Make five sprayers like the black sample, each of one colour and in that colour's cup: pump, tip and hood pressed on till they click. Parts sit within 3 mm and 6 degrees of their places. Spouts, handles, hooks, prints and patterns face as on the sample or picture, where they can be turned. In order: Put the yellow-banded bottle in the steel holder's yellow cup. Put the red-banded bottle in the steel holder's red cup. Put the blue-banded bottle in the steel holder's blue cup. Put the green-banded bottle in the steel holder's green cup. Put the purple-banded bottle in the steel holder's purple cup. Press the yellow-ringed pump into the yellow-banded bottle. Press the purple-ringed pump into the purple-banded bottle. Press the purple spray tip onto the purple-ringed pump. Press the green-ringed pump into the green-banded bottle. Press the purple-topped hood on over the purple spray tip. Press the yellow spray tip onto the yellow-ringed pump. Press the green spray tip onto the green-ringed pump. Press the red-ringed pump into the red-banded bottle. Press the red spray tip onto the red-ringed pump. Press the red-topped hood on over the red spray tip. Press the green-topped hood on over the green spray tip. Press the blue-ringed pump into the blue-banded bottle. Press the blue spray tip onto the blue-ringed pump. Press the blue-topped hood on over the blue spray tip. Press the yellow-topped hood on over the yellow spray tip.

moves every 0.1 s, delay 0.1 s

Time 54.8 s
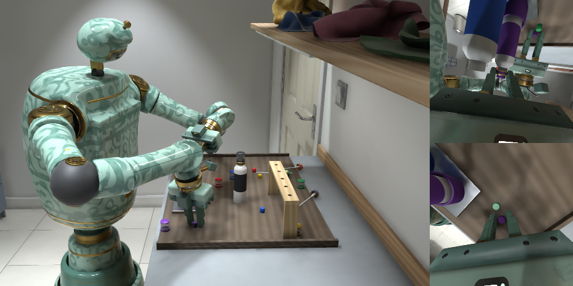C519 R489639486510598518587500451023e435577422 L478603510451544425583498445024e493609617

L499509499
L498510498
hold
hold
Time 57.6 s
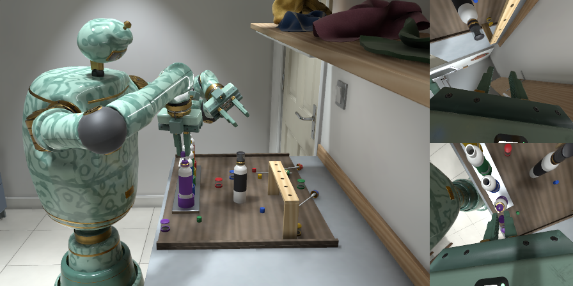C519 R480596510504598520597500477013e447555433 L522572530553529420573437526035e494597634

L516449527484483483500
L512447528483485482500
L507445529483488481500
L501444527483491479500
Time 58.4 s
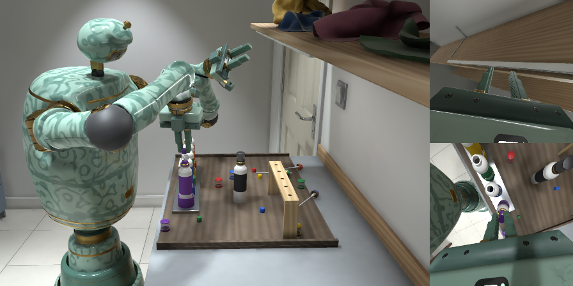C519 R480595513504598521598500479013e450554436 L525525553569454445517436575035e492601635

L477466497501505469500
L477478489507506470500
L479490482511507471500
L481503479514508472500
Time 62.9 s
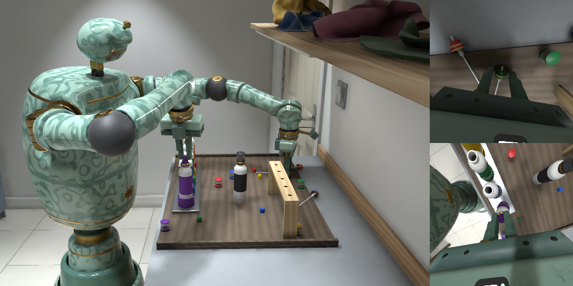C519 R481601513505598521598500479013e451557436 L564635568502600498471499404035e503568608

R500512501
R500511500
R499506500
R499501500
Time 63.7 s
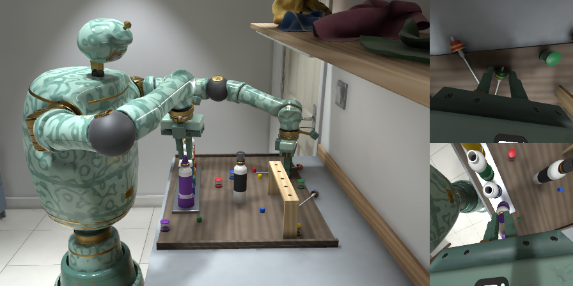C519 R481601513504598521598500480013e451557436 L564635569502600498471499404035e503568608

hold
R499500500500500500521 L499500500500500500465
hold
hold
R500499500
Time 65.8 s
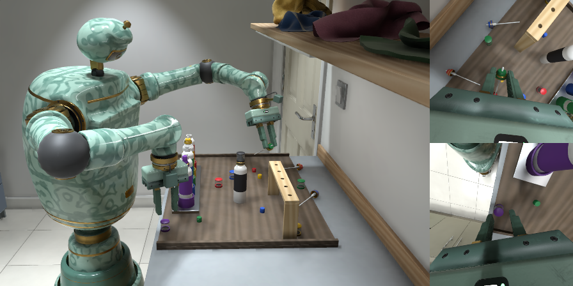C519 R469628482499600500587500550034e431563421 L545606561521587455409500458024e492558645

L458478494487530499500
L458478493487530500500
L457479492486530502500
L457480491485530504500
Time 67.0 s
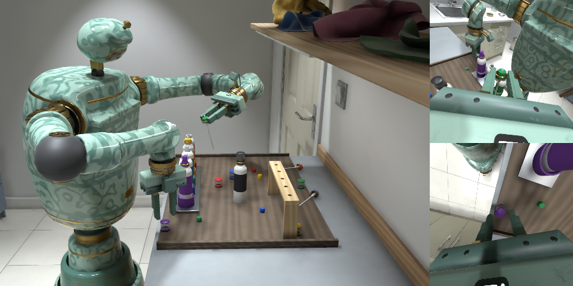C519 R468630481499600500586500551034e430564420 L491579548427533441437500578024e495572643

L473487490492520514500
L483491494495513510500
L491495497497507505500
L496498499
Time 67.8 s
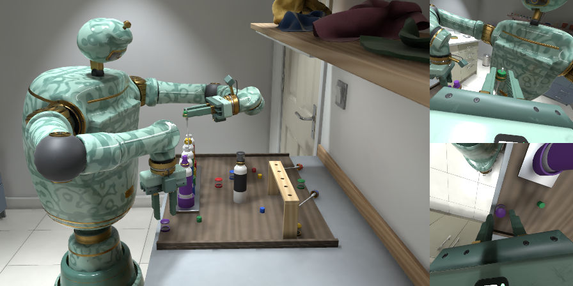C519 R468630481499600500586500551034e430564420 L478573544407509465465501594024e500578629

hold
R499507500 L499502501500500502500
R499514499 L498505502500500504500
R499515499 L498510502e499505502
R499513500 L499515501e499504501
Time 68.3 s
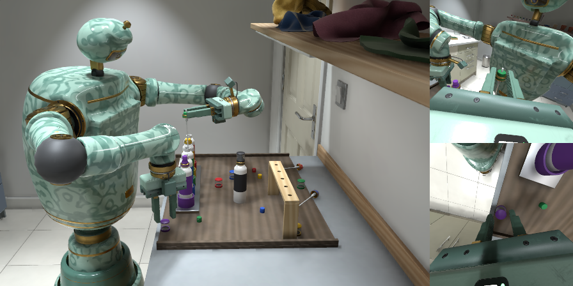C519 R468632481499600500586500551034e430565420 L478574544407507465465501594024e500580629

R499511500 L499522500e499508500
R499509500 L499529500e498513500
L499532501e498514499
L499531501e498513499
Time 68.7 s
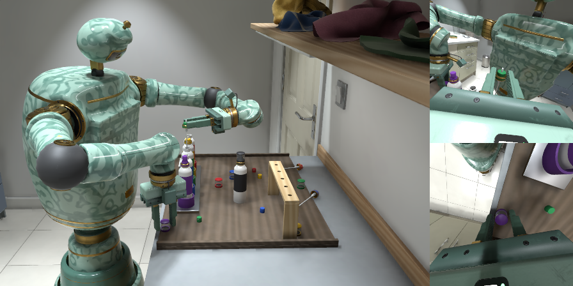C519 R468638481499600500586500551034e431568420 L478584544407506465465500594024e499584629

L499525501e499510498
L499517500
L499510500
hold
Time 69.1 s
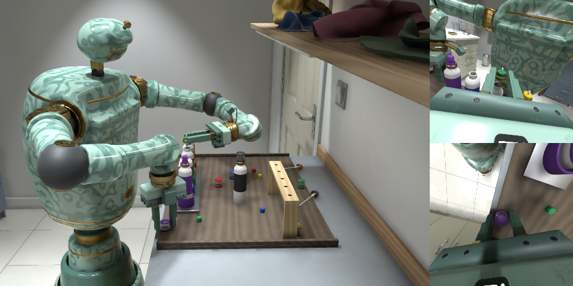C519 R468639481499600500586500551034e431568420 L478595545407506465465500594024e498588629

hold
hold
L500502500499500500500
L501505500499500499500
L501507500
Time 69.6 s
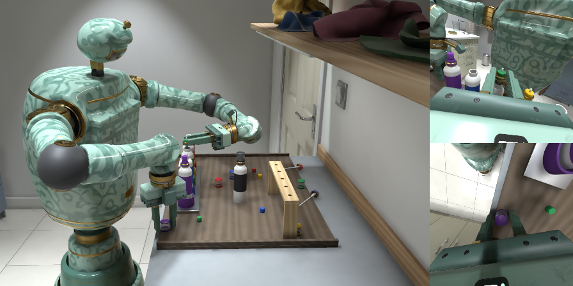C519 R468639481499600500586500551034e431568420 L478597545407506465465501594024e498589629

L500507500
L499506500
L499506500
L499508500
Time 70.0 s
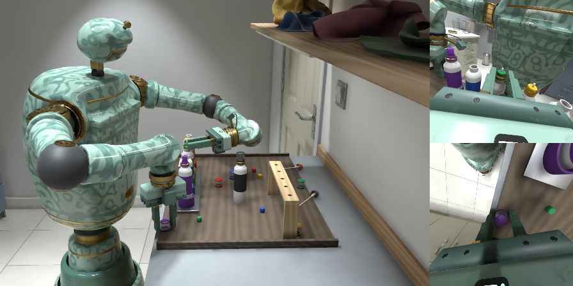C519 R468639481499600500586500551034e431568420 L478600544407506465465501594024e498590629

L499510500
L500509500
hold
L500504500
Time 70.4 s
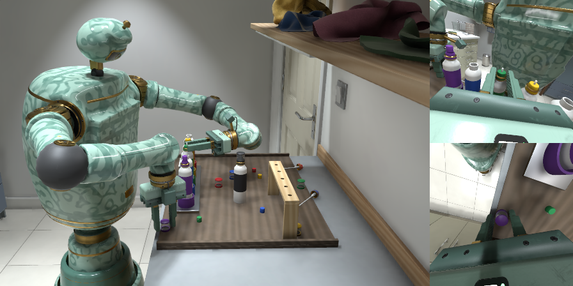C519 R468639481499600500586500551034e431568420 L478601545406504465465501594024e498592628

L500500500
L500499500500500498500
hold
hold
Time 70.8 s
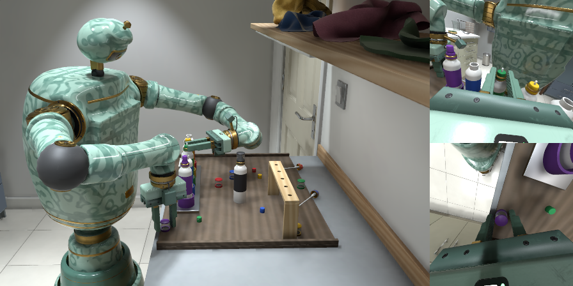C519 R468639481499600500586500551034e431568420 L478601544407506465465501594024e498591628

L500497500
L500496500
L500497500
hold
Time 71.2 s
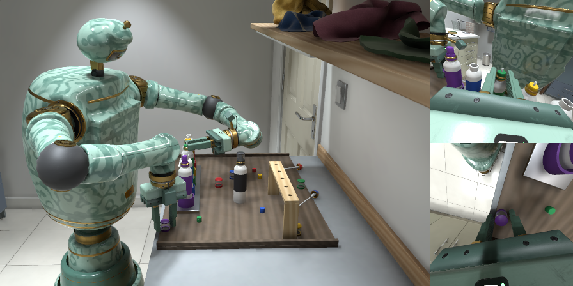C519 R468639481499600500586500551034e431568420 L478601544406506465465502594024e498591628

hold
L500501500
L499503500
hold
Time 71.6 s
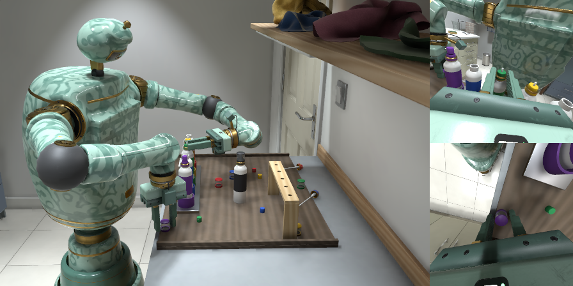C519 R468639481499600500586500551034e431568420 L478601544406506465465502594024e498591628

L500501501
hold
hold
hold
R500500500500500500466 L500499500500500500510
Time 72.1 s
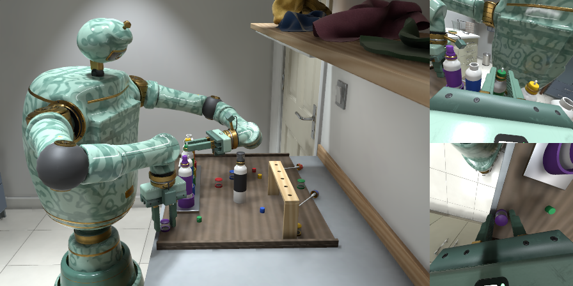C519 R468639481499600500586500551034e431568420 L478601544407506465465502594024e498591628

L499499500500500500509
L499500500
hold
L501498501
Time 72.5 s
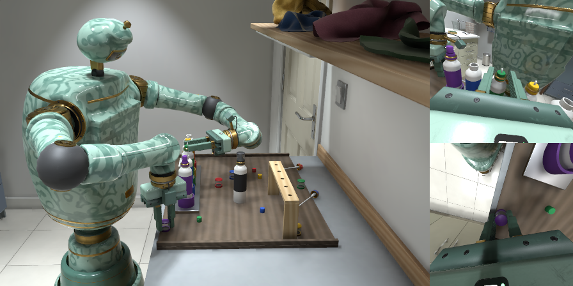C519 R468639481499600500586500551024e431568420 L478601544407506465465502594033e498591628

L504494502
R499498501 L509492503501500498500
R499493501 L516495505504499494500
R500484501500499500500 L524502507507498489500
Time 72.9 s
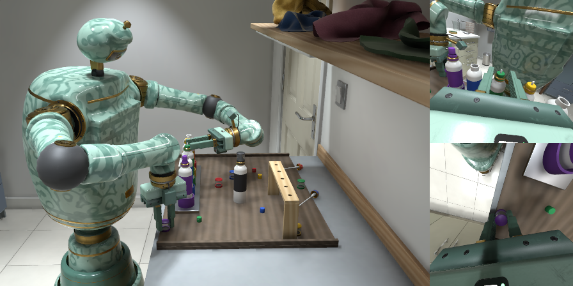C519 R468638481499600500586500551024e431568420 L481599545407507465465501594033e498590628

R499470503499495500500 L534513510512497481500e505472499
R499458507499492500500 L542521512516496475500e505467497
R501449512500489500500 L546525514517494472500e504469497
R503446516500487500500 L546527514517493472500
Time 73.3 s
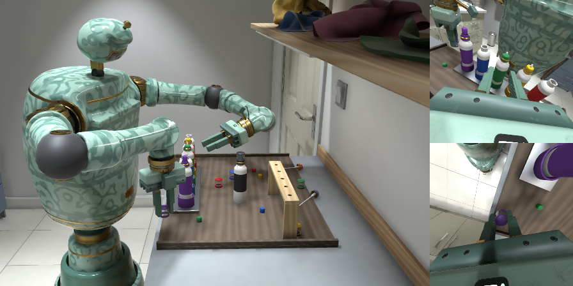C519 R468626482500600500582500557024e431561421 L495604549414537464460495591033e500579628

R504446520500487501500 L547528514518492472500
R506450524500488501500 L547528515517491472500
R511458530500487500500 L548528517516489472500
R515469535500486500500 L548526518515489474500
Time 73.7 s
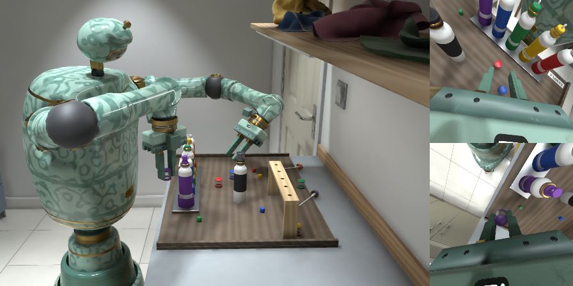C519 R470602491500600500570500572024e436548427 L516616555442576470446492584033e501569627

R518480540500486500500 L546524518514489475500
R519489538501487500500 L539520516511490478500
R514495528501490500500 L526513512507493485500
R508499517501494500500 L515507507504495491500
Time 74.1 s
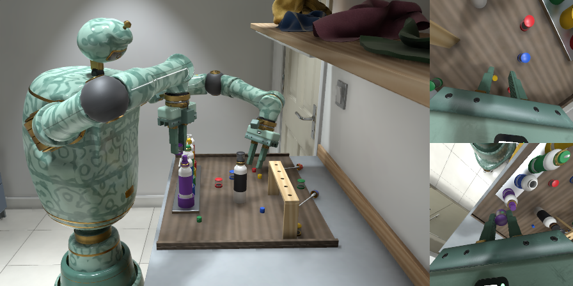C519 R478593507499600499553501585024e449540441 L536626563477596481431498572033e500567628

L506503502502498495500
R500500501 L501501500
R499500500500500499500
hold
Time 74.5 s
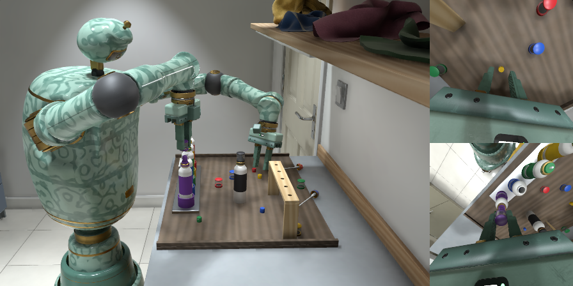C519 R480592512499600500549500587024e452540445 L540628565487598484428501569033e500567628

hold
R501504499 L498507499500499500491
R502509499 L496513498
R501512500 L496515498
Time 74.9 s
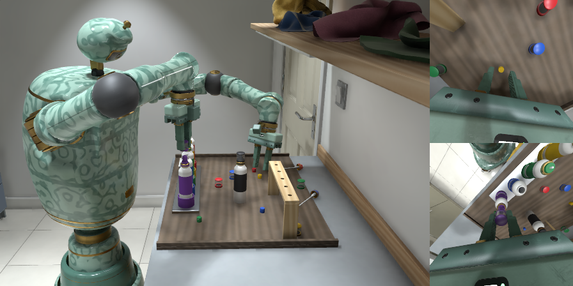C519 R480593512500600500549500587024e452540445 L540630565487598484427502569028e500567628

R500512500 L497513499
R499512500 L498510499
R499511500 L498508499
R499508500 L499504499
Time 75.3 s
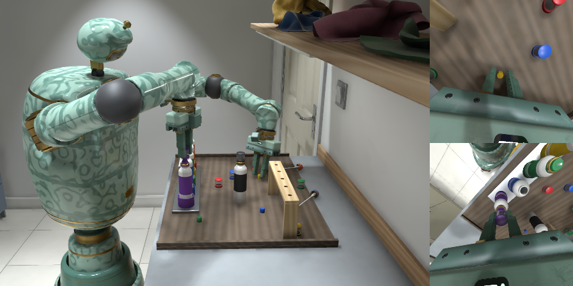C519 R481599511500600500549500587024e453543444 L539636564487598484427501569024e500570628

R500507500
R500508500
R499508500
R499510500
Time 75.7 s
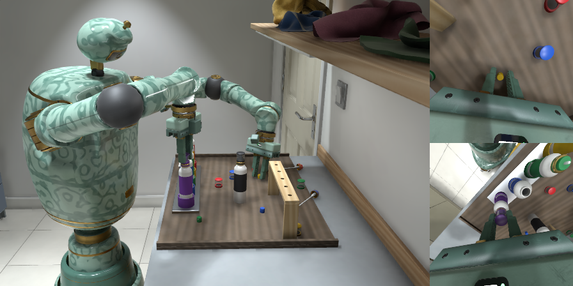C519 R481602511500600500549500587024e454545444 L538637564487598484427501569024e500571628

R500512499
R500512499
R500511499
R500506499
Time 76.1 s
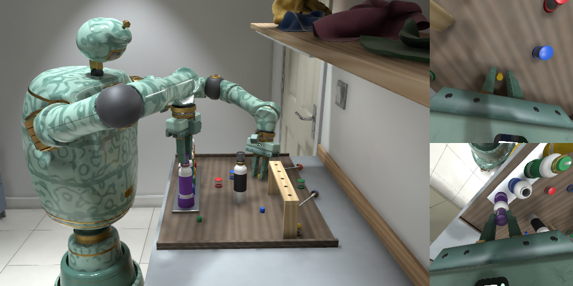C519 R480602512500600500549500587024e454546444 L538637564487598484427502569024e500571628

R500501499
R500499500
hold
hold
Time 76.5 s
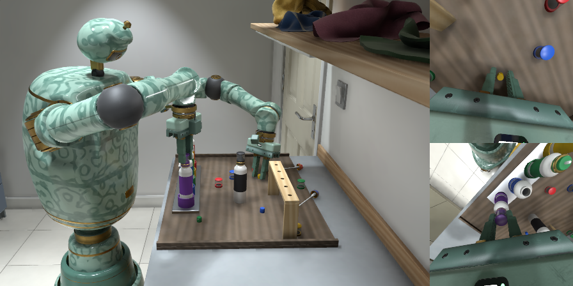C519 R481602511499600500549500587024e454545444 L539637564487598484427501569024e500571628

hold
R499499500500500500510 L500500500500500500476
R499499500500500500508
hold
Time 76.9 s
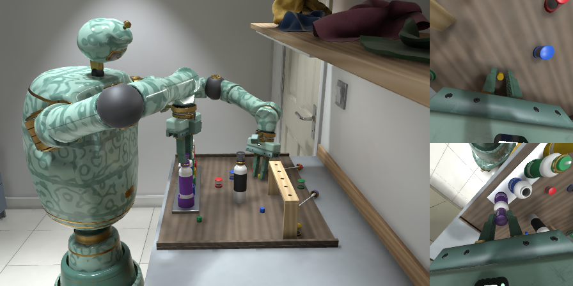C519 R481602511500600500549500587034e454545444 L539637564487598484427501569013e500571628

hold
R500499500
R500494500
R500488500 L499498500
R501485499 L500493501
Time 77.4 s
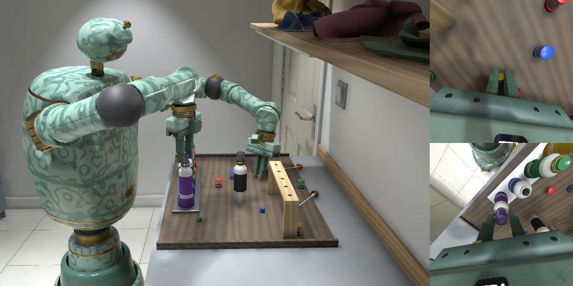C519 R481601511500600500549500587032e454545444 L539637564487598484427501569013e500571628

R504485498500499500500 L500487502500501500500
R511492494500498500500 L491479502500506501500
R518501490500497500500 L480472502500512501500
R521512484500494500500 L467466501500520500500
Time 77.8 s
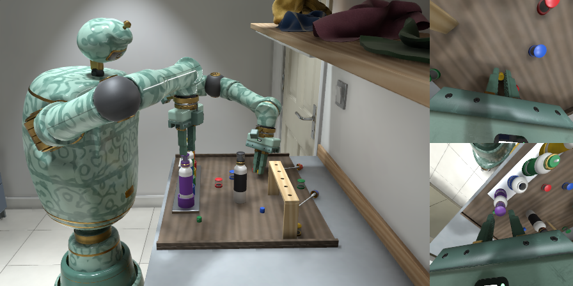C519 R482596511500600500548500588032e452542444 L538633565486598484429501570013e500568629

R519524479500491500500 L456463501500526500500
R512540476500490500500 L451461500501528501500
R506551475500490499500 L451461499501528501500
R501555476500491499500 L452459496500527501500
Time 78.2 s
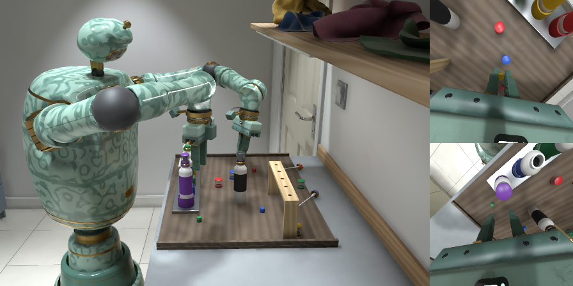C519 R491607501499600500536500593032e452548440 L520616565482598490459502591013e497558635

R498551480500493499500 L453458495500527502500
R497536487500495499500 L451464494501528501500
R498522493500497500500 L447471494500528501500
R499509497 L448479496500527501500
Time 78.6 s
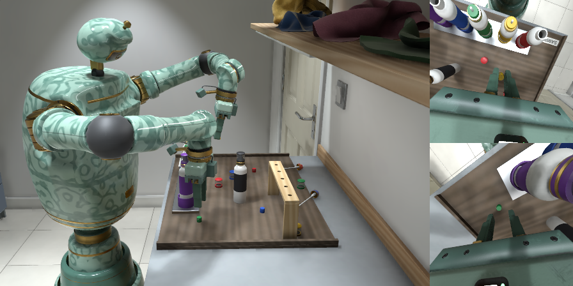C519 R491628493500600500525500597032e450559434 L499599563480598499500501600013e494547634

R499502499 L453486498500525501500
L466492498500518501500
L479496499500511501500
L489499500500506501500
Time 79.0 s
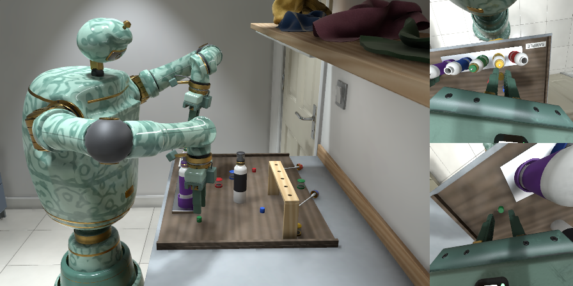C519 R491631492499600500525500597032e449560434 L481593562481598506532500595013e494541631

hold
hold
hold
R499507501500499499492 L498506500501500499500
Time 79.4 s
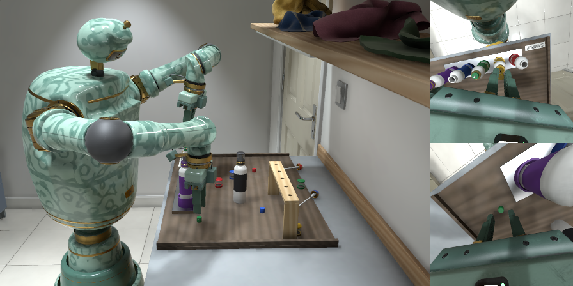C519 R491631492499600500525500597032e449560434 L477592562481598508539501592013e494541630

R499514501 L496511501
R499516500 L497511501501500499500
R499514500 L500509501
R499511500 L500507500
